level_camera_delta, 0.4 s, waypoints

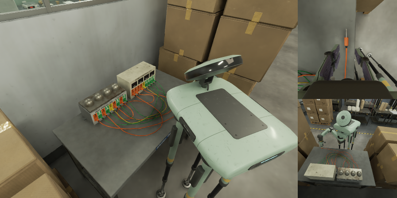R 433 881 1049, 7 99 8, 75 0 -66, 44. Base. Camera 952, 2 67 75, 100 -3 0

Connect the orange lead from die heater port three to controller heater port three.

R499505501500500501482 B500500500
